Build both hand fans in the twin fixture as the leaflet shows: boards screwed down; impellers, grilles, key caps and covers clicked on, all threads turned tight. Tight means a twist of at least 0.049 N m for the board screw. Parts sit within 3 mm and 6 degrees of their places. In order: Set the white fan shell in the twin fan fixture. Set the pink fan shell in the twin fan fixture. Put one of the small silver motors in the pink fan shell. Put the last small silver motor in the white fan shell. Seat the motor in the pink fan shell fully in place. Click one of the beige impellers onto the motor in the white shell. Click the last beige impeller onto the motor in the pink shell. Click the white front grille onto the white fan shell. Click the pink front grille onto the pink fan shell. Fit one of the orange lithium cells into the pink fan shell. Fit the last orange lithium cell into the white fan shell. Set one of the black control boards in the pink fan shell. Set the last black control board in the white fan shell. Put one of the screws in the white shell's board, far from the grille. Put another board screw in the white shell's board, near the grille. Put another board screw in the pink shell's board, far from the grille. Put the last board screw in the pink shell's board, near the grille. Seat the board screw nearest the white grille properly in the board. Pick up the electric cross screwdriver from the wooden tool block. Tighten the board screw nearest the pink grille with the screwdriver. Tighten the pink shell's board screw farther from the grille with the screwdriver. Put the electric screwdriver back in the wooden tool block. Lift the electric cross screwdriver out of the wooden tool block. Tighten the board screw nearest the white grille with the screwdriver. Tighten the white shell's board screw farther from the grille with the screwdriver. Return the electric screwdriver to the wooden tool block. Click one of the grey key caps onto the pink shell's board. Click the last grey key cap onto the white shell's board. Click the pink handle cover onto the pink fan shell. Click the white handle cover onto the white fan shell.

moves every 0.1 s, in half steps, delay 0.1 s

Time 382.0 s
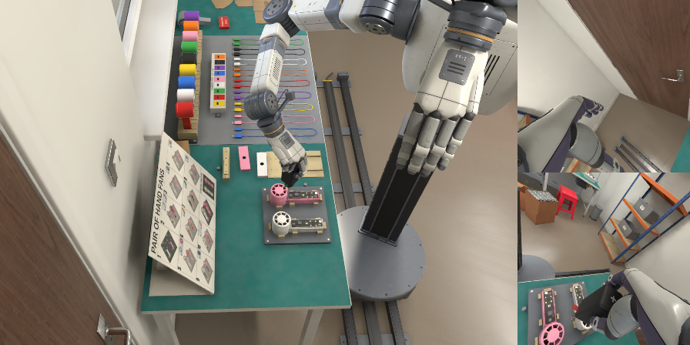C553 R529771457503600501573499431036t516520624i523571625m506571625r490543555l478541551e525709548 L561629362500600500542500591096t515512623i521394624m504394625r487393622l472396602e646617393

R398490559502526501500
R398494559502526501500t502535488i500483496m500483494
R399498560502526501500
R399498560502524501500
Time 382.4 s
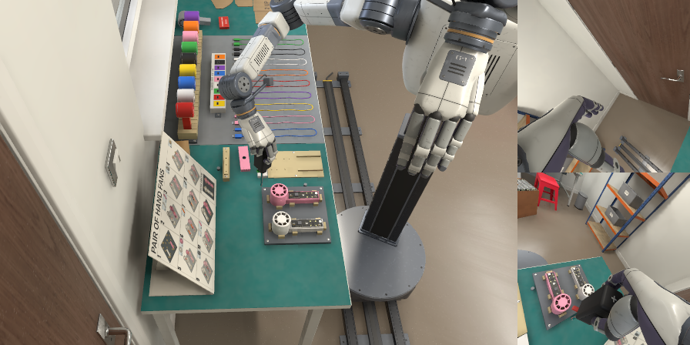C553 R508769469503600501559499420036t514521624i523571625m506572625r490543555l478541551e530707554 L561629361500600500542500591096t515512623i521394624m504394625r487393622l472396602e646617393

R398498559499524502500e499496502
R396498557499526502500e491494498
R398498559502526501500e484492492
R398498559502526501500e480494486
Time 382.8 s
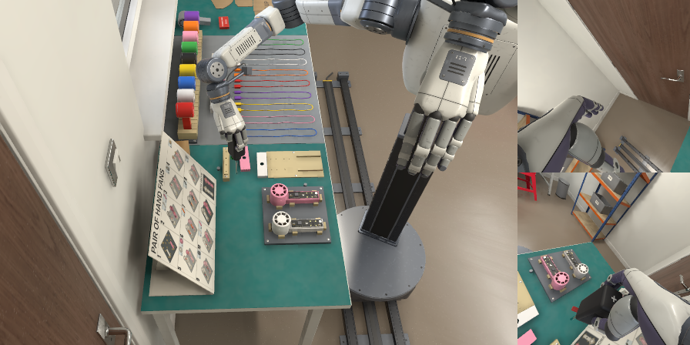C553 R488769480503600499545498410036t513521624i524570625m507572625r490543555l478541551e530706555 L561629361500600500542500591096t515512623i521394624m504394625r487393622l472396602e646617393

R398498559502524501500e475492480
R398498559502526501500t504535488e471492476
R399498557502526501500e464490471
R399498557502524501500e462488464
